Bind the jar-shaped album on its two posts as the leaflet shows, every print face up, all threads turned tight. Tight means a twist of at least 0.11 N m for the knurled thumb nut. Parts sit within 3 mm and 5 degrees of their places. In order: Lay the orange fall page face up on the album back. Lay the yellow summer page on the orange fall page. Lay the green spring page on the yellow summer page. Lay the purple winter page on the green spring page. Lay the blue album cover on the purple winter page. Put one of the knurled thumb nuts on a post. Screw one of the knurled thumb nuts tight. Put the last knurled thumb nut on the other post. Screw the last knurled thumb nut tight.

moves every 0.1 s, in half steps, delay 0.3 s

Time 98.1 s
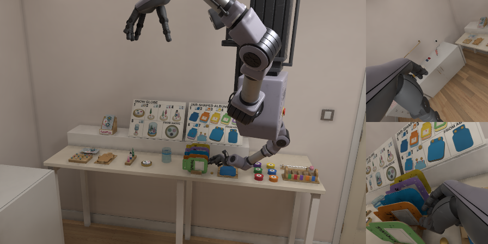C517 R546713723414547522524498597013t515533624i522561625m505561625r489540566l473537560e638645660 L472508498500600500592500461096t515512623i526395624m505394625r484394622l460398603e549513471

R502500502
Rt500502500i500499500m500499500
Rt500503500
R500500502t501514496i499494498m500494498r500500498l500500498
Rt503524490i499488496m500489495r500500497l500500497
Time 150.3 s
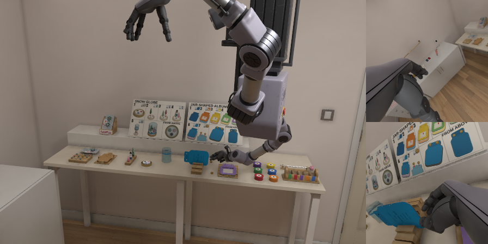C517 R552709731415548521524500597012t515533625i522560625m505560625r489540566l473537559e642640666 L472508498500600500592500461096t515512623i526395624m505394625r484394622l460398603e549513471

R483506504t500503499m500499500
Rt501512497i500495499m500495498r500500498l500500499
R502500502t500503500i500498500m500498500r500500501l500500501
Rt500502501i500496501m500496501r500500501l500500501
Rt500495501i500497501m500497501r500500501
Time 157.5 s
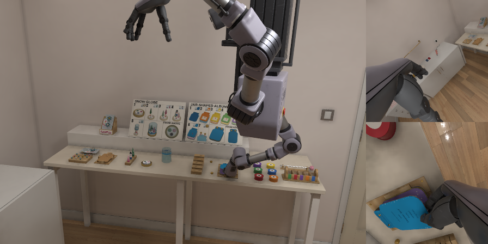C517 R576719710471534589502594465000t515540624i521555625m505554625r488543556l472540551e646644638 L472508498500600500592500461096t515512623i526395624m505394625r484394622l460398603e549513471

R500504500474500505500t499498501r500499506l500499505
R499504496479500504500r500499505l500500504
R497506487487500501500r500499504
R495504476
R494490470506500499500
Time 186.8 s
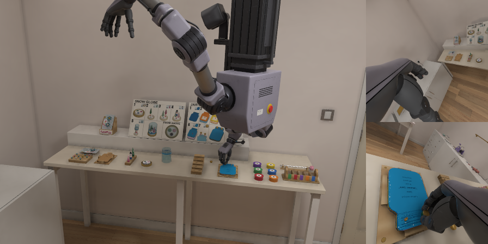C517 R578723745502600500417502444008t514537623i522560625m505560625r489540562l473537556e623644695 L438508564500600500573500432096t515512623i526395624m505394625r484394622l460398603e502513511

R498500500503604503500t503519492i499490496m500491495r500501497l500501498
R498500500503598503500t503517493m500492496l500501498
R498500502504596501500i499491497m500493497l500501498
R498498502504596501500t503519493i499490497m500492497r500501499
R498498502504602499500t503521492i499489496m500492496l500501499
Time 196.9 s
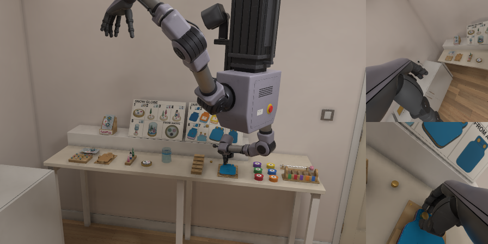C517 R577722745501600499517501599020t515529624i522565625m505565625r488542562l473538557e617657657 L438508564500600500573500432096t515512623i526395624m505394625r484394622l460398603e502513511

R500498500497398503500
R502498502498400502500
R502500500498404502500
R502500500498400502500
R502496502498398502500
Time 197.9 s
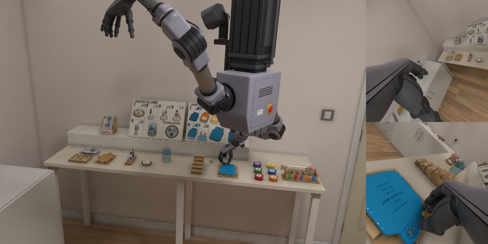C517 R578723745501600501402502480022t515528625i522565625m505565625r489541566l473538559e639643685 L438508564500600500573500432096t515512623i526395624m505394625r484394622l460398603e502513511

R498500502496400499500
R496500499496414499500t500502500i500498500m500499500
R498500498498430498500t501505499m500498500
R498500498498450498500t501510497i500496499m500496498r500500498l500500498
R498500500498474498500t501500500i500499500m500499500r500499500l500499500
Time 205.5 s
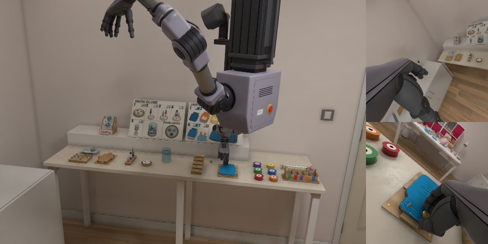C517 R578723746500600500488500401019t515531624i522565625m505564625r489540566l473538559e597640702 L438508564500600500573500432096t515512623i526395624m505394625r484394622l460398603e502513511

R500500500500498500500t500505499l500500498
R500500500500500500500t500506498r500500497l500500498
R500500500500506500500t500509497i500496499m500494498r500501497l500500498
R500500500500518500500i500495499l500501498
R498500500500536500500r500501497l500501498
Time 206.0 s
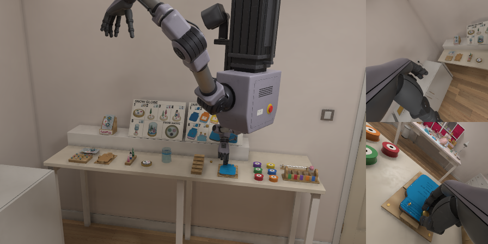C517 R578723746501600500488500401011t516535623i522561625m505561625r489540561l473538555e597640703 L438508564500600500573500432096t515512623i526395624m505394625r484394622l460398603e502513511

R500500500502556500500r500501498l500501498
R502500500502574500500r500501498
R502502500502590502500
R500500500502600502500t503509498r500501499l500501499
R500500500500606502500
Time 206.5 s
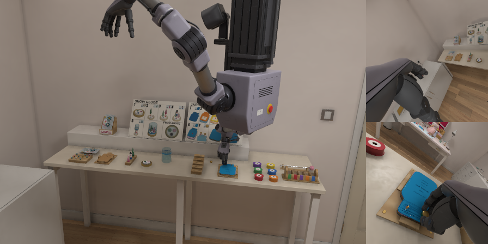C517 R577723746501600500463501407010t514536623i522561625m505560625r488542557l473539552e605642701 L438508564500600500573500432096t515512623i526395624m505394625r484394622l460398603e502513511

R500500500500604502500
R500502500502606502500
R500502500503604503500
R500500500504600501500
R500500500504596501500
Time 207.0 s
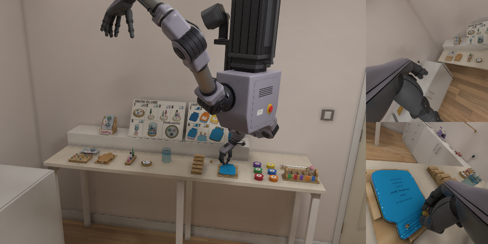C517 R578723745502600499404502472010t516536623i522561625m505560624r488543555l472540551e633643690 L438508564500600500573500432096t515512623i526395624m505394625r484394622l460398603e502513511

R500502502504596501500
R500502502504596501500
R498500502504596499500t500509497i500494498
R498500502502600498500
R499502504502602498500
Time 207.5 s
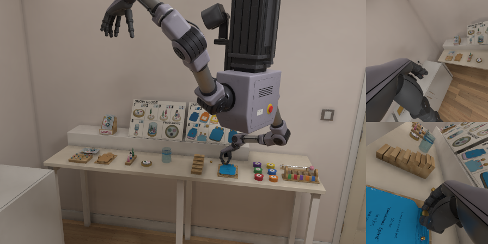C517 R578723745501600499420501560009t516536624i522561625m505559624r488543555l472540551e642648670 L438508564500600500573500432096t515512623i526395624m505394625r484394622l460398603e502513511

R499502504503604497500
R502500502503602497500t502511496i500496499m500497499
R502500502503604497500
R502500502501598496500
R501500504501592496500
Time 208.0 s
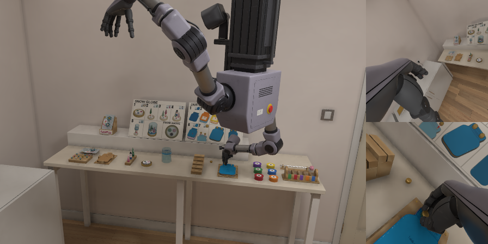C517 R577723745499600499500501600010t514535624i522560624m505559624r488543555l472540551e625656657 L438508564500600500573500432096t515512623i526395624m505394625r484394622l460398603e502513511

R502500502501574496500t505511497
R502500502501558496500t505511497i500497499
R502500502498534498500t502505499i500499500m500498499
R502498502498510498500t499500500i500501500m500499500
R502498500500494498500t500499500m500500499
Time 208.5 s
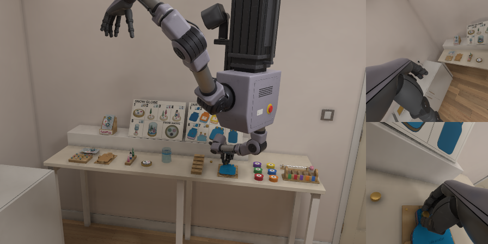C517 R577723745499600500574501567010t513535623i522559625m505560625r488543555l472540551e605658663 L438508564500600500573500432096t515512623i526395624m505394625r484394622l460398603e502513511

R500498500500486498500i500501500m500501500
R500498500500474500500t501500500i500501500
R500498502500460500500t500499499i500502500m500502500
R500502500500458500500t500498499m500502500
R500502500500464500500
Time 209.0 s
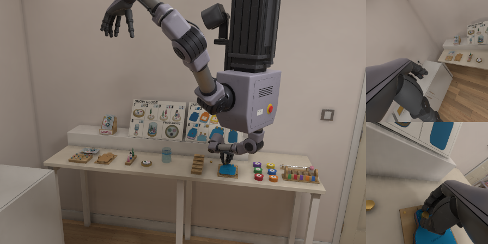C517 R577723745500600500581499559014t513532624i522561625m505560624r488543555l472540551e602657664 L438508564500600500573500432096t515512623i526395624m505394625r484394622l460398603e502513511

R500502500500478500500
Rt501499501i500501500m500502500r500498504l500499504
Ri500502500r500499505
Rt502499501r500500506l500499505
Rm500501501r500499506l500499504
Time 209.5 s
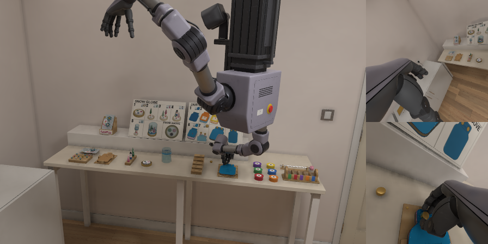C517 R577723746501600500558500581018t513530623i522563625m505563625r488543555l472540551e609658660 L438508564500600500573500432096t515512623i526395624m505394625r484394622l460398603e502513511

Ri500501501l500499504
Rt500499500r500498504
hold
Rt500500501i500499500m500499500l500500501
R500498498500498500500t500504501i500495500m500495500
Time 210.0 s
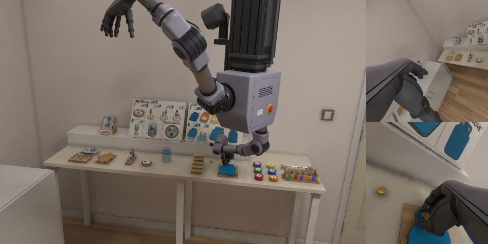C517 R577723746501600500558500581021t515529624i522565625m505565625r489541564l473538558e609658660 L438508564500600500573500432096t515512623i526395624m505394625r484394622l460398603e502513511

R501498496t500505500i499494500m500494500
R503500497t500506500i499494500m500494500
Rt500506500i499493500m500494500
R500500498500502502500t500502499i500497499m500498499
Rt501511496i499494497m500495497r500501499l500500499
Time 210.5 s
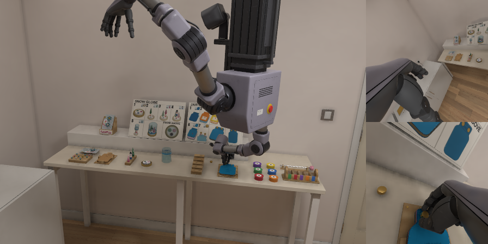C517 R577723745501600500557500582014t515532625i522561626m505561626r489540566l473538560e610658659 L438508564500600500573500432096t515512623i526395624m505394625r484394622l460398603e502513511

R500502498t502520492i499490495m500491495r500500497l500500497
Rt503524490i499487495m500489494
Rt503523491r500500497
Ri499486495r500500497l500500498
Rr500500497l500500498
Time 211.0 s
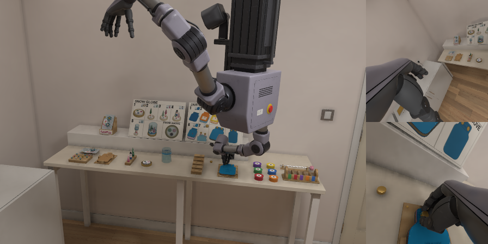C517 R577723745500600500558500581009t515535624i521559625m505558625r489540564l473538558e610658659 L438508564500600500573500432096t515512623i526395624m505394625r484394622l460398603e502513511

R500500500500516500500r500500497l500500498
R500500500500538500500r500501497l500500498
R500500500500550498500
R500500498500552498500r500501498l500501498
R500500498498538500500
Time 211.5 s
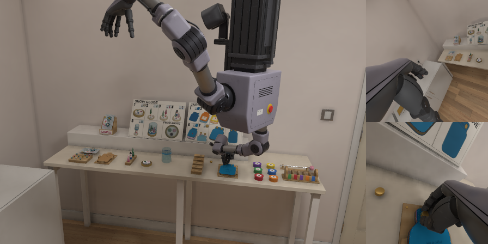C517 R577723745499600500565500576008t514535624i521559625m505558625r489540560l473538555e609658660 L438508564500600500573500432096t515512623i526395624m505394625r484394622l460398603e502513511

R500500498498518500500
Rt506523491r500501499l500501498
hold
hold
R500500498500514500500
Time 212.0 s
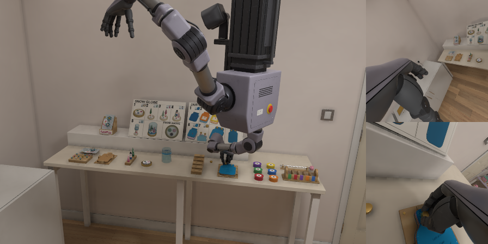C517 R577723745500600500585500552008t513535624i521558625m505558625r488541557l473539552e601657665 L438508564500600500573500432096t515512623i526395624m505394625r484394622l460398603e502513511

R500500498500528500500
R500500498500522500500
hold
hold
R500500498498518500500
R500500498498536500500
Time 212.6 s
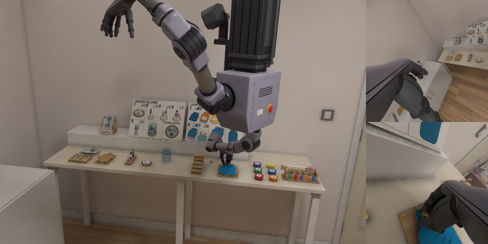C517 R577723745500600501592500540008t514535624i521558625m505558625r488542556l472540551e598657668 L438508564500600500573500432096t515512623i526395624m505394625r484394622l460398603e502513511

R500500498500526500500
R500500498500508500500
hold
hold
R500502498500520500500
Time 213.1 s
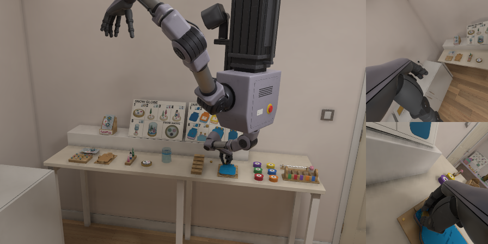C517 R577723745500600501597500524008t514535624i521558625m505558625r488542556l472540551e595655671 L438508564500600500573500432096t515512623i526395624m505394625r484394622l460398603e502513511

R500502498500536500500
R501500496498528500500
Rt508523491m500490496r500501499l500501500
hold
hold
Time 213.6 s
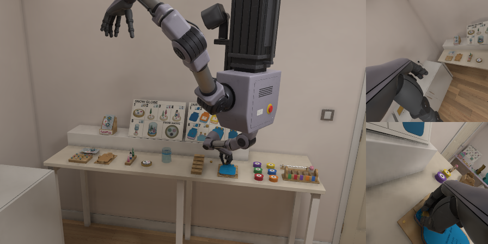C517 R577723745500600501599499511008t513535624i521558625m505558625r488542556l472540551e592654674 L438508564500600500573500432096t515512623i526395624m505394625r484394622l460398603e502513511

R500500498500500500500
hold
hold
hold
hold
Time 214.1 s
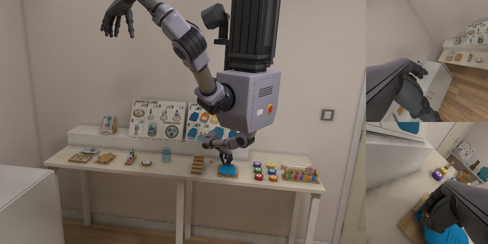C517 R577723745501600501600499506008t514535624i521558625m505558625r488543556l472540551e592654676 L438508564500600500573500432096t515512623i526395624m505394625r484394622l460398603e502513511

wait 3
R500502498500492502500t505517494i499491497m500493497
R499502496498484502500t501505499i500497499m500498499
R499502496498488500500t500499500i500501500m500501500
hold
Rt500500499m500501500
Rt500499500i500500499m500501500
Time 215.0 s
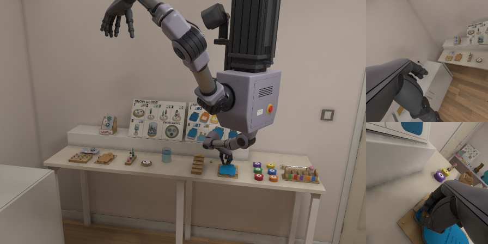C517 R577723745500600500599500513010t514534624i521559626m505559625r488543556l472540551e593654674 L438508564500600500573500432096t515512623i526395624m505394625r484394622l460398603e502513511

Rt500497500i500502500m500503500
Rt500494500i501507499m500506500r500499503l500499503
Rt501495500r500499505l500499504
Rt501497500m500504500r500499505l500499504
Rt501500500i500501500r500499505l500499504
R500498500i500499501r500499505l500499504
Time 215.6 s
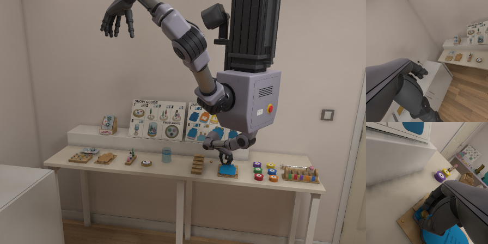C517 R577724745500600500599500514021t514528624i522565625m505564625r488542557l472540552e593654674 L438508564500600500573500432096t515512623i526395624m505394625r484394622l460398603e502513511

R500490500r500499504l500499504
R502482500r500499503
R502476500l500499501
R500474500
R498484500
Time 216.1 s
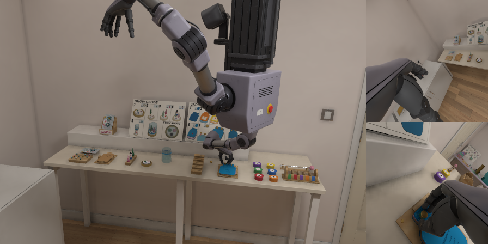C517 R577722745500600500599500514024t515527624i522567626m505566625r489541565l473538559e593655674 L438508564500600500573500432096t515512623i526395624m505394625r484394622l460398603e502513511

R500496500
hold
hold
R500498500500486500500
R498496502500470500500
R493498503500452500500
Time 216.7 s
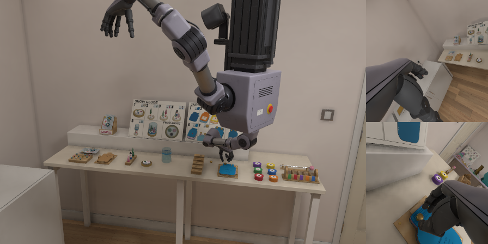C517 R577718745500600500599500514024t515527624i522566626m505566625r489540566l473537559e594655673 L438508564500600500573500432096t515512623i526395624m505394625r484394622l460398603e502513511

R486498509502438502500
R478498516502422502500
R469498520500410500500
R464500525500406500500
R461500529502408502500
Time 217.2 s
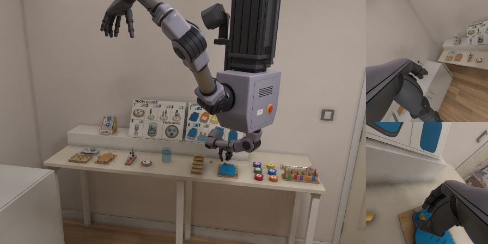C517 R575717746500600500585500552024t515527624i522566626m505566625r489540566l473537559e599657667 L438508564500600500573500432096t515512623i526395624m505394625r484394622l460398603e502513511

R459500530502408502500
R457498530502408502500
R459498530502406502500
R461498530502406502500
R464504527502412502500
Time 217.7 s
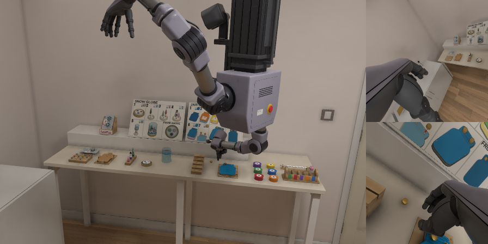C517 R565718753501600499516501599024t515527624i522566626m505566625r489540566l473537559e608658663 L438508564500600500573500432096t515512623i526395624m505394625r484394622l460398603e502513511

R470510524500422502500
R480512516500438502500
R485510513500454502500
R493508505500476502500
hold
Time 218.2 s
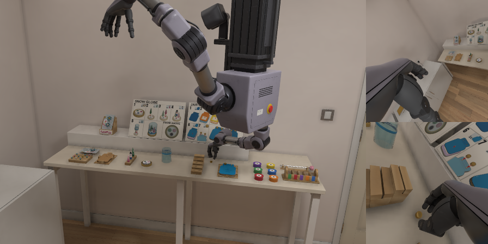C517 R556719760501600500441500581024t515527624i522566626m505566625r489540566l473537559e614655673 L438508564500600500573500432096t515512623i526395624m505394625r484394622l460398603e502513511

hold
hold
R500512500
R500524500
R500526500
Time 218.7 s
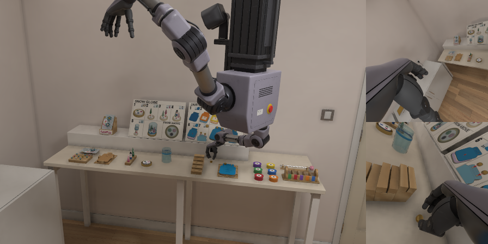C517 R554720761500600500429500571024t515527624i522566626m505566625r489540566l473537559e614654678 L438508564500600500573500432096t515512623i526395624m505394625r484394622l460398603e502513511

R500522500
R500518500
R500514500
hold
hold
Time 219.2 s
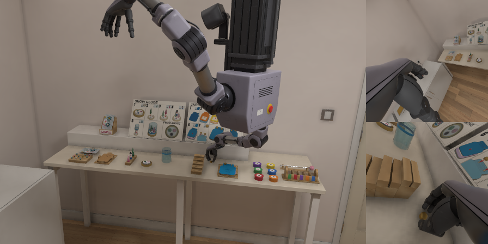C517 R554726761500600500429500571024t515527624i522566626m505566625r489540566l473537559e612654678 L438508564500600500573500432096t515512623i526395624m505394625r484394622l460398603e502513511

R500500500
R500502500t500503500i500495500m500496500
Rt500505500i499494500m500495500
Ri499494500m500495500
Rt500504500i499493500m500495500
Rt500504500i499494500m500495500
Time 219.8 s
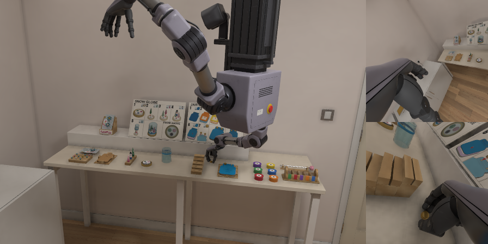C517 R554727761500600500429500571023t515528624i522565626m505566625r489540566l473537559e611654678 L438508564500600500573500432096t515512623i526395624m505394625r484394622l460398603e502513511

Rt500499500i499493499m500495500
Rt501507498i500496498m500497498
Rt502515495i500494497m500495497r500500497l500500498
Rt502523492i499492496m500494496
Rt502520493r500500497l500500497
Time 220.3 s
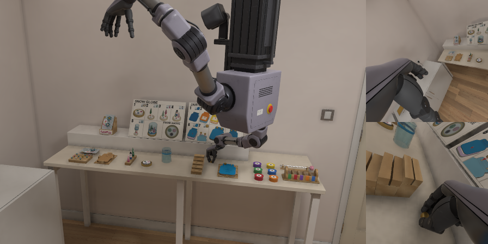C517 R554727761500600500429500571012t515531625i521557626m505559626r489540566l473537559e611654678 L438508564500600500573500432096t515512623i526395624m505394625r484394622l460398603e502513511

Ri499490496m500491496r500500497
Ri499489496l500500498
Rr500500497l500500498
hold
Rr500501497l500501498
